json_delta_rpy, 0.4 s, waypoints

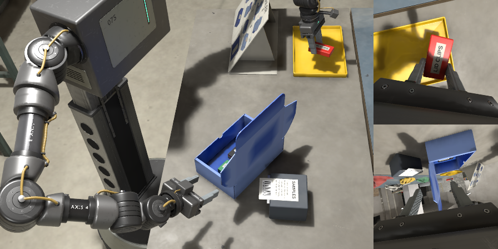R 481 -204 179, 16 87 -47, -98 18 0, 65. L 488 579 103, 28 0 -96, -1 -100 0, 44. Base. Camera 933 -772 1259, -43 51 -75, 83 55 -11

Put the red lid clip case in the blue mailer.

{"right": {"position": {"x": 0.7, "y": 0.0, "z": -0.3}}, "left": {"position": {"x": -2.5, "y": -152.9, "z": 37.0}, "rotation": {"roll": -0.3, "pitch": 0.3, "yaw": -3.5}, "grip": 0.38}}
